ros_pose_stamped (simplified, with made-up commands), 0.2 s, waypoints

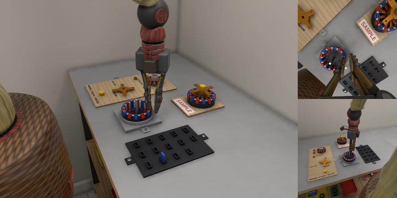R 449 170 60, 0 0 -100, 92 -38 0, 14. Camera 335 -479 471, 13 85 -51, 99 -16 -1
pose: {position: {x: 0.4491, y: 0.1701, z: 0.0597}, orientation: {x: -0.832, y: -0.555, z: -0.001, w: 0.002}}
gripper: {position: 0.0138}

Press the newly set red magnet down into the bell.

pose: {position: {x: 0.4479, y: 0.1690, z: 0.0526}, orientation: {x: -0.832, y: -0.555, z: -0.001, w: 0.000}}
gripper: {position: 0.0140}
